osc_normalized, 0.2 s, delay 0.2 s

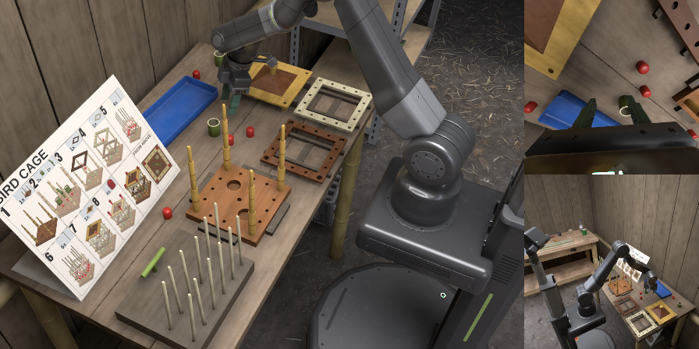R 627 -98 34, 17 17 -97, -70 71 0, 56. Base. Camera 11 929 1081, 30 -60 -75, -89 -45 0

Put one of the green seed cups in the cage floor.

[0.031, 0.144, 0.068, 0.000, 0.000, 0.000, -0.01, 0.000, 0.000, 0.000]
